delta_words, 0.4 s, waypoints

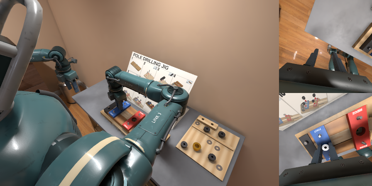R -123 539 505, 0 100 -1, 57 -1 -82, 21. L -390 475 587, -1 100 0, 88 0 -47, 47. Base. Camera 618, -2 66 75, 100 2 0

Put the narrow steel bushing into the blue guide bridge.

R open 15 L right 0 B500500500
